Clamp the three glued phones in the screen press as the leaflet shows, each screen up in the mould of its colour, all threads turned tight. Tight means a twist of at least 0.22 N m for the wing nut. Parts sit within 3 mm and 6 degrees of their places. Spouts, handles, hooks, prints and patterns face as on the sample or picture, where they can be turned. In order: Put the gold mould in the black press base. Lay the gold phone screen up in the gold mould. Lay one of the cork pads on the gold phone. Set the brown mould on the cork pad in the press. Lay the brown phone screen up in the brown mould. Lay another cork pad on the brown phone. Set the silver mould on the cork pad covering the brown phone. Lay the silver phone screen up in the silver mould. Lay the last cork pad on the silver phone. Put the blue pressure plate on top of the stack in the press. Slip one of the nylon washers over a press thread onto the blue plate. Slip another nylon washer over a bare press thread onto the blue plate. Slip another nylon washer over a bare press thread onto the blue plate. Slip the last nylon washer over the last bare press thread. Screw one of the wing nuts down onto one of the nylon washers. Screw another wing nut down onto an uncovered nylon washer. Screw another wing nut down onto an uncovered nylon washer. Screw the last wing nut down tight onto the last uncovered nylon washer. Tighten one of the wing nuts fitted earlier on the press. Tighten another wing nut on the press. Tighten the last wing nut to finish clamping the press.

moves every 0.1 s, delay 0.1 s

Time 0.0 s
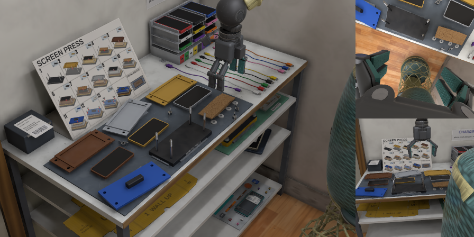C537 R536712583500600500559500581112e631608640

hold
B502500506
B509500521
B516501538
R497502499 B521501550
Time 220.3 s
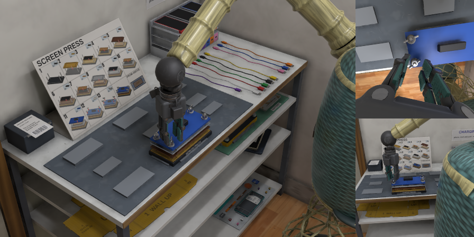C537 R492749563501600500577500563033e564640644

R500500499500444500500e488528524
R500501499500445500500
R500501500500446500500e491526519
R500500499500446500500
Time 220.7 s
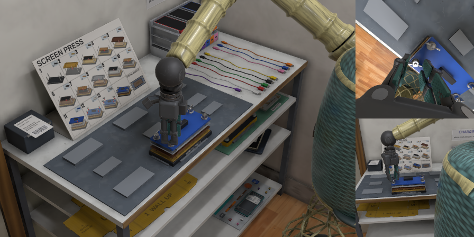C537 R492749563500600500503500600033e560652654

R500500500500446500500e492526516
R500499500500447500500
R500500500500447500500e493523512
R500500500500448500500e493523511
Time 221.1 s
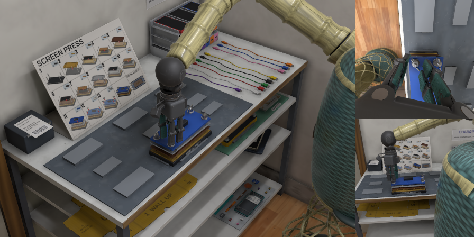C537 R492749563500600500429500570033e556663660

R500501500500448500500e493522509
R500500500500447500500e494521508
R501500500500448500500e495520507
R500500500500448500500e495519506
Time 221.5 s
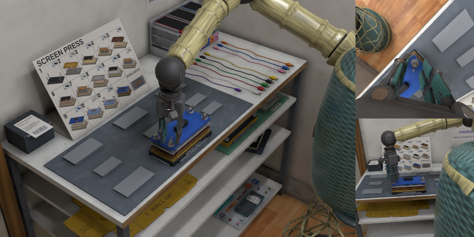C537 R492749563500600500400500498033e554672664

R500500500500448500500e495518505
R500501499500448500500e495518505
R500500500500448500500e496516504
R500500500500448500500e496516503
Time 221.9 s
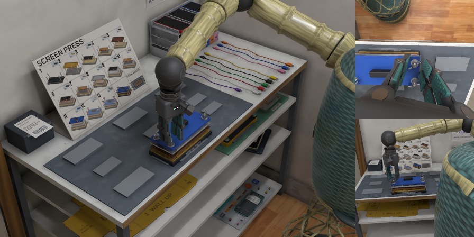C537 R492749563501600500432500426033e552680666

R500500500500448500500e497516504
R500500500500449500500e497515503
R500500500500450500500e497514503
R500500500500450500500e497514503
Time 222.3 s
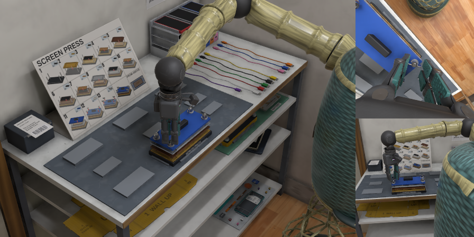C537 R492749564501600500504500400033e551687668

R500500500500450500500e498513503
R500501500500452500500e498513502
R500505500500460500500
R500509500500473500500
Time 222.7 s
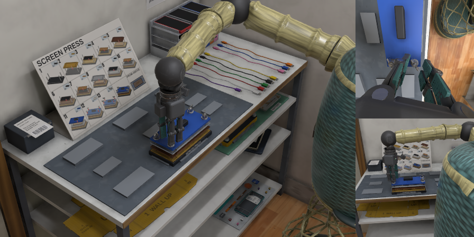C537 R492750564501600500570499429033e550692669

R500509500500501500500e499506501
R500508499500528500476e499501499
R500505499500543500500e501494499
R501501499500548500500e502489499
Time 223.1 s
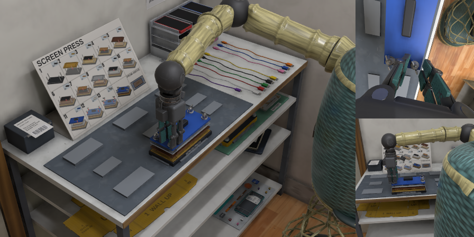C537 R492754564501600500559499420026e549692668

R501500499500550500500e502488498
R501499499500550500500e502487497
R501499499500550500500e503486498
R501499499500550500497e502487497
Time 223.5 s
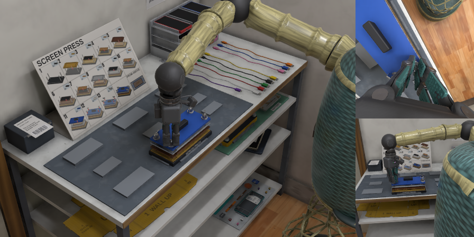C537 R492754564500600500488500401011e551687668

R501499499500550500500
R501499499500551500500e503485496
R501499499500552500500e502487495
R501499499500552500500
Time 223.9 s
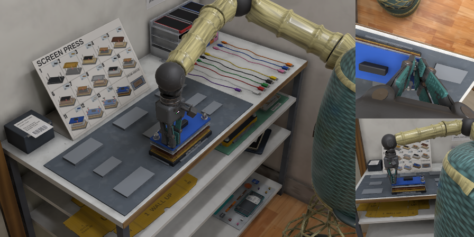C537 R492754564500600500422500437010e552680666

R501499499500553500500e503482493
R501499498500553499500e503485494
R501500498500552499500e503483493
R501500498500552500500e504481492
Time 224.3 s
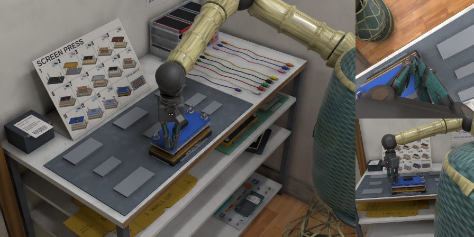C537 R492754564501600500401501512010e553673664

R501500498500553500500e505480492
R501500498500553500500e505480490
R501500498500552500500e505479489
R501500498500550500500e505480489
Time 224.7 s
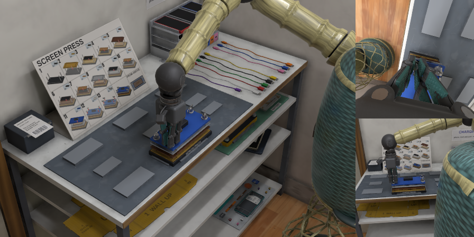C537 R492754564500600500439500580010e556664660

R501500498500542499500
R502500499500532499500
R502500498500518500500e502493496
hold
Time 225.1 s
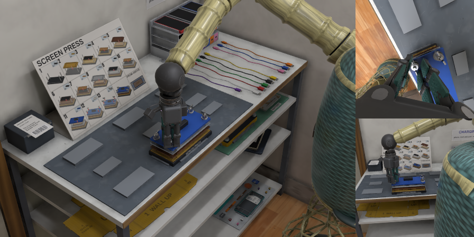C537 R492754563500600500488500599024e557658656

hold
R501500498500503500509
hold
hold
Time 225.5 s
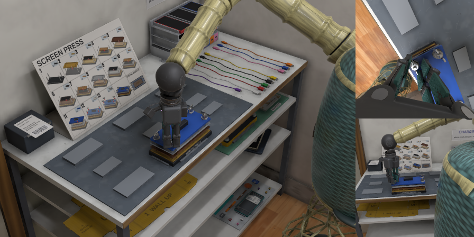C537 R492754563500600500490500600033e557658656

hold
hold
R500495500
R500489500
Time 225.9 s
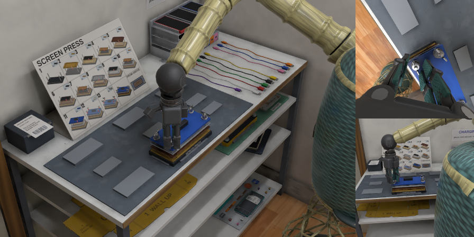C537 R492753563500600500492500600034e557657656

R497484502500495500500
R493482505500487500500
R487488510500477499500e498513511
R481498515500466499500e493525515
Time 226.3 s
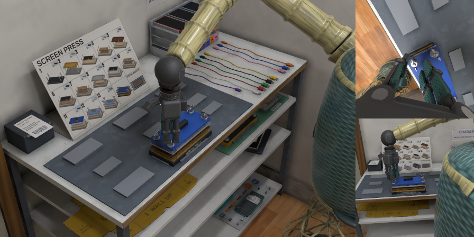C537 R489746565500600500473500596034e558658659

R478508517500461500500e492528514
R479513516500464500500e492526511
R485513511500485500500
R493511505500514500483
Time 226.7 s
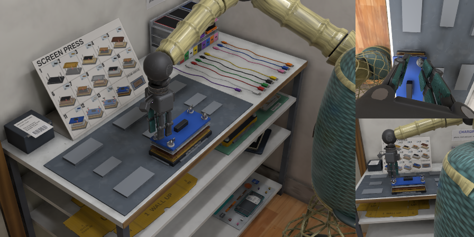C537 R482750572501600500433501575034e555669663

R499506500500535501500e502489494
R501501499501546501500e504484492
R501500499500552500500
R500499499500554500500e506478487
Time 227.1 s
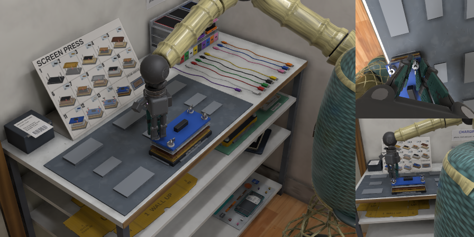C537 R481753573501600500483500599017e556662659

R501499498500554500500e506479486
R501499499500555500500e506477484
R500499500500555500500e507476483
R500499499500554500500e507476481
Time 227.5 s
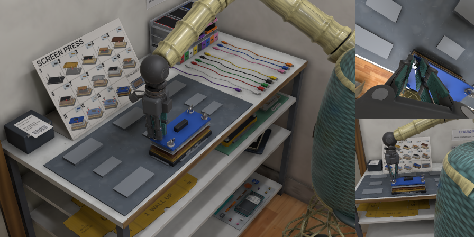C537 R481753572501600500561500579017e559652652

R500500500500548500500e507479482
R500500500500536500500
R501500500500522500500e503491491
R501499500500510500500
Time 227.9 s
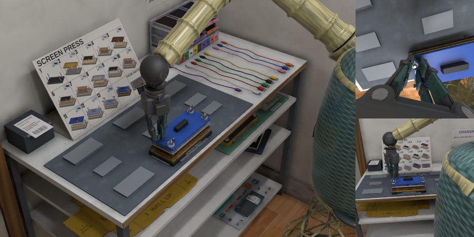C537 R481753572501600499596499527017e561645646

hold
hold
hold
R500497500501489500516
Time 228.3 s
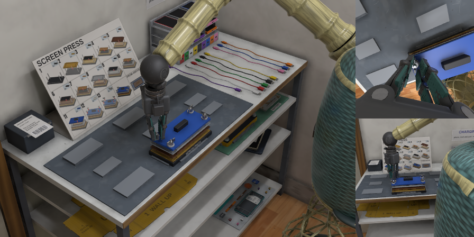C537 R481753572501600499597499522017e561645646

R500495500501476500500e498509511
R500493500500462500500e496516518
R500493500500451500500e495520521
R500496500500447500500e494522519
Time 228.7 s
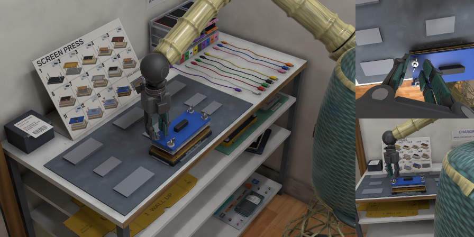C537 R481750572500600500572500569033e560650652

R500499499500446500500e493524518
R500500499500446500500
R500500500500446499500e494522514
R500500500500446499500e494524514
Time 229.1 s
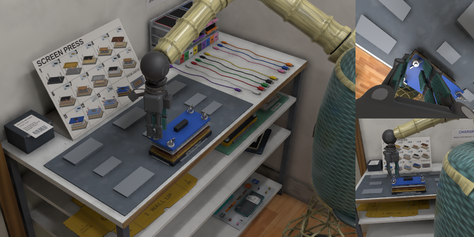C537 R481749572500600500509500600033e557660659

R500501500500447500500e494522511
R500500500500448500500e495520510
R500499500500448500500
R500500500500448500500e496518508
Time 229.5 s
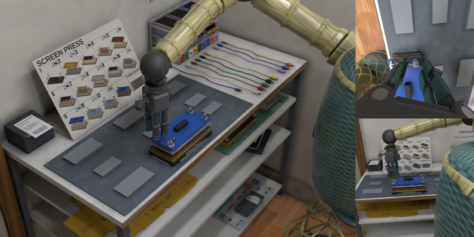C537 R481749573501600500427501568033e555669664

R500501500500448500500e496519508
R500503500500452500500e496519507
R500504499500458500500
R500508500
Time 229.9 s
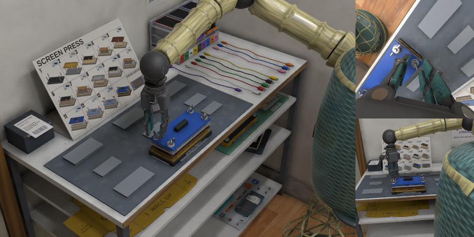C537 R481750573501600500400501510033e553677666

R500511500500504500476e498506501
R501509500500527500500e500499499
R500503500500542500500e502489496
R502500498500550500500e503484494
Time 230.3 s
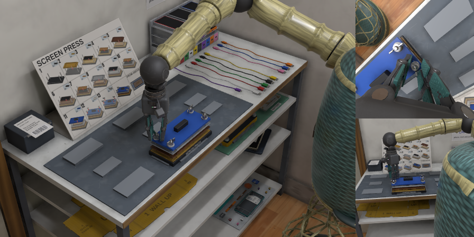C537 R480754573501600500403501525011e553676666

R502500498500552500500
R502500498500552500500e504482492
R502500498500553500497
R502500498500547499500e503483491
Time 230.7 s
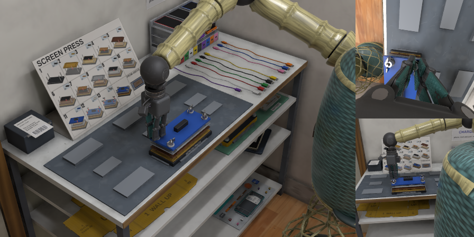C537 R480754573500600500457500590015e555668662

R502500498500537499500
R501500498500526500500e502492495
R501500498500514500500
hold
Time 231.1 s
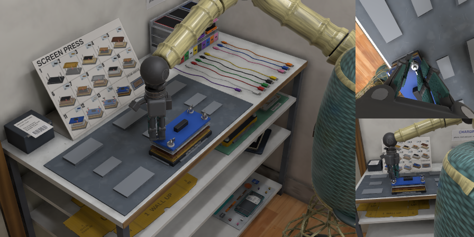C537 R481754573500600501490499600024e556664660

hold
R501500498499503500509
hold
hold
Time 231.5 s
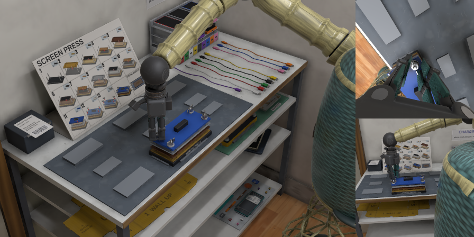C537 R481754573500600500492500600028e556664660

R500499499
hold
R501494501500497500500
R502489503500492500500
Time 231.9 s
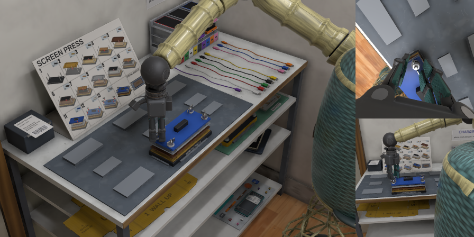C537 R481754572500600500493500600034e556664661

R505486507500480500500
R508486511500468500500e506506517
R511489514500458500500e507512523
R513493516500451499500e507515525
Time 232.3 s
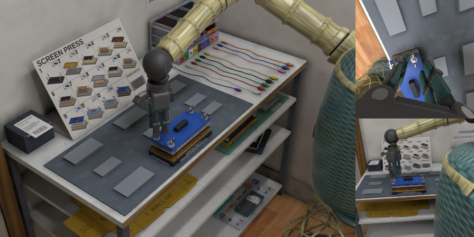C537 R484748576500600500457500590034e559666668

R513495517500448500500e508516525
R513496517500447500500e508517524
R513496517501448500500e509515522
R513496516500448500500e509514521
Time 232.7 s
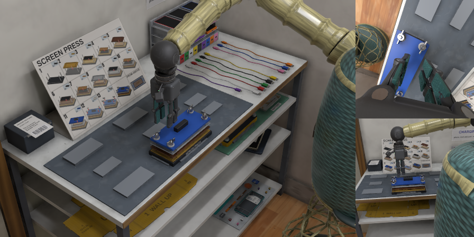C537 R490745584500600499406500533034e563673678

R513497516500449500500e509515520
R512499517500450499500e509516520
R512501517501449499500e509516519
R512502516500449500500e509516518
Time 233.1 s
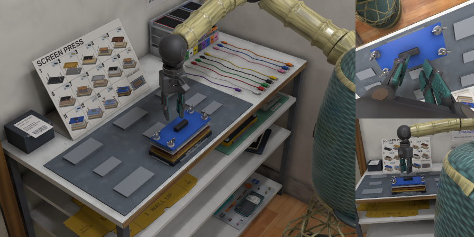C537 R495744591500600500410500457034e568679687

R513503515500450500500e510516518
R513504516500450500500e510516517
R512505516500450500500e511516517
R512505517500449500500e511516516
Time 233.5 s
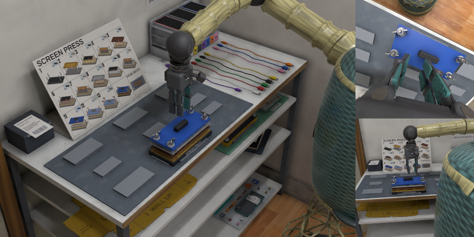C537 R501746599500600500475500403034e573687696

R513505516500450500500e511515515
R512505516500450500500e512514515
R512506515500451500500e512516515
R511508515501456500500e511515513
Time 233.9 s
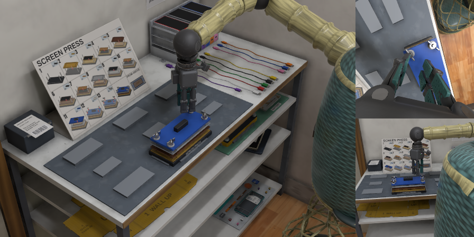C537 R507749606500600499548499412034e578693703

R507512510501479500500
R503513503500506499475
R501508499500529499500e500499500
R500503499500544500500e500495499
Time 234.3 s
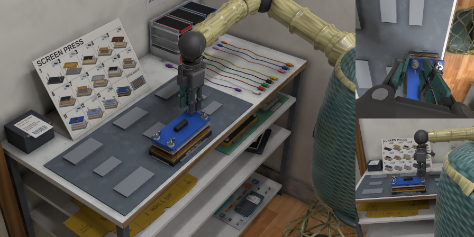C537 R509753609501600500554499416022e580696705

R501500499500549500500e501492499
R500500498500551500500
R500500498500552500500e501490498
R501500498500551500497
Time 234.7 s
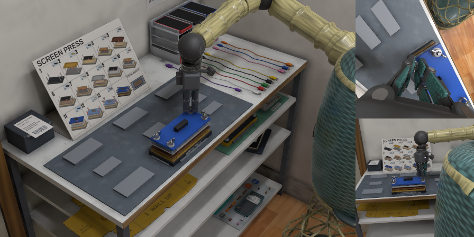C537 R509754609500600500473500404011e581691704

R501500498500551500500e501490498
R501500498500552500500e501491498
R501500498500552500500e501491498
R501500498500551500500
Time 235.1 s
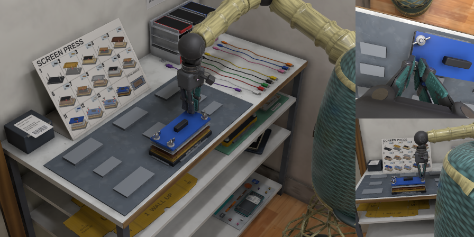C537 R509754609500600500418500442010e582687703

R501500498499551500500e501488496
R501500498500551500500e501490497
R501500497500552499500
R501500497499551499500e501487496
